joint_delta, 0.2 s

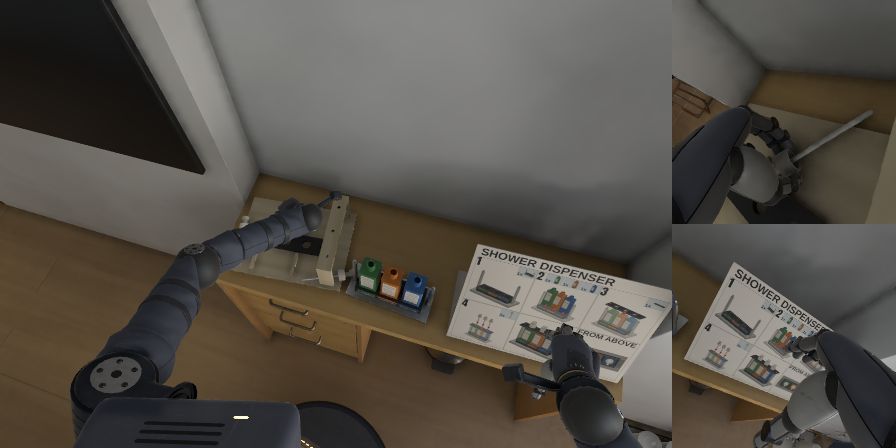R joints 81 92 -86 133 -121 60 -130, 430 -350 1143, 0 0 -100, 100 0 0, 96, tips 15 -12 123, 21 106 124, 4 106 125, -13 107 122, -28 104 102. L joints 53 22 -78 47 26 -71 106, 635 312 840, 0 1 -100, -45 -89 -1, 25, tips 15 -26 124, 24 -66 125, 6 -66 125, -10 -40 63, -21 -40 57. Torso joints 861. Base. Camera 157 -108 1995, 40 24 -89, 42 -90 -6

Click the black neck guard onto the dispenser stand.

R500500500501500500500500 L505516505533502480499485t501486497i499507498m500507498r500500498l500500498 B500500500
